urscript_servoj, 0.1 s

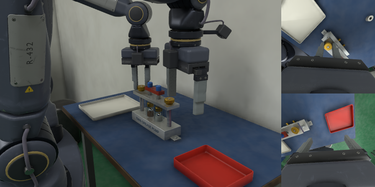R joints -10 9 6 99 -21 79 21, 401 -195 162, 0 0 -100, 0 -100 0, 110. L joints -40 21 -13 101 -14 68 89, 399 78 117, 0 0 -100, 83 -56 0, 26. Torso joints 381. Base. Camera 130 -674 367, 31 89 -33, 94 -34 -3
servoj([-0.1801, 0.1650, 0.1018, 1.7213, -0.3595, 1.3713, 0.3742]) # right
rq_move(0) # right
servoj([-0.6956, 0.3661, -0.2356, 1.7586, -0.2458, 1.1942, 1.5510]) # left
rq_move(194) # left
set_torso([0.381])
set_base([0.000, 0.000, 0.0000])

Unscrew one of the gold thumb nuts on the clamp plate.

servoj([-0.7706, 0.3739, -0.3270, 1.7615, -0.2130, 1.1871, 2.0303]) # left
rq_move(218) # left
set_base([0.000, 0.000, -0.0001])
